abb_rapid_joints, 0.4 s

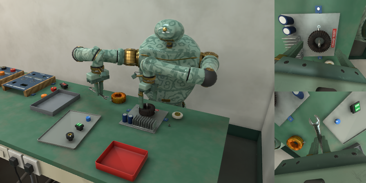R joints 136 73 -92 117 -123 130 -52, 499 -354 131, 0 0 -100, 77 -63 0, 13. L joints 118 -3 -80 92 -128 123 113, 478 -92 88, -1 0 -100, -86 51 1, 110. Torso joints 73. Base. Camera 1553 11 694, -88 -13 -45, -15 99 0
T_ROB_R: MoveAbsJ [135.9,72.9,-92.1,116.8,-123.1,129.7,-52.1], vmax, fine, tool0;
T_ROB_R: g_MoveTo 13.3;
T_ROB_L: MoveAbsJ [118.2,-3.2,-80.4,92.0,-128.3,122.7,112.7], vmax, fine, tool0;
T_ROB_L: g_MoveTo 109.8;
Set_torso [72.7];
Set_base [0.0,0.0,0.0];

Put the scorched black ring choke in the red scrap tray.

T_ROB_R: g_MoveTo 0.0;
T_ROB_L: MoveAbsJ [112.7,-3.9,-83.8,92.0,-131.5,118.2,115.1], vmax, fine, tool0;
Set_base [0.0,0.1,0.0];
